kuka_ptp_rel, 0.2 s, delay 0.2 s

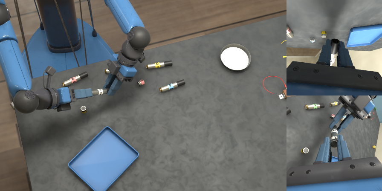R joints -16 29 62 58 -94 26, 522 110 150, -29 80 -53, 26 59 76, 19. L joints 15 -4 108 36 -85 -80, 493 192 103, 42 -50 -76, 88 44 20, 19. Torso joints 732. Base. Camera 1209 155 1553, -42 9 -90, 13 99 4

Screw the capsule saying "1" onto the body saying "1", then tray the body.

R: PTP_REL {A1 0.08, A2 -0.08, A3 -0.02, A4 0.26, A5 0.17, A6 23.75}
R: GRIP(11.1)
L: GRIP(0.0)
